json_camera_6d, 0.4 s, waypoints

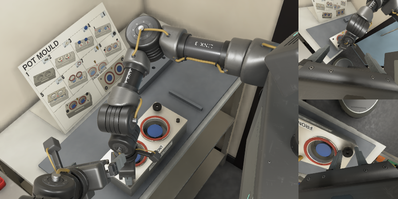R -63 232 1204, 1 63 77, 4 77 -63, 39. L -117 144 874, 24 -14 96, 94 -21 -26, 110. Base. Camera 2001, -1 -63 -78
{"right": {"position": [-0.063, 0.232, 1.204], "rotation": [0.999, -0.039, 0.013, 0.039, 0.773, -0.633], "gripper": 0.039}, "left": {"position": [-0.117, 0.144, 0.874], "rotation": [-0.241, -0.967, -0.086, 0.941, -0.211, -0.264], "gripper": 0.110}, "base": [0.000, 0.000, 0.000]}

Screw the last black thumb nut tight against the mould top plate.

{"right": {"position": [-0.063, 0.232, 1.203], "rotation": [0.623, -0.611, 0.489, 0.782, 0.477, -0.402], "gripper": 0.039}, "left": {"position": [-0.117, 0.144, 0.874], "rotation": [-0.241, -0.967, -0.086, 0.941, -0.211, -0.264], "gripper": 0.110}, "base": [0.000, 0.000, 0.000]}
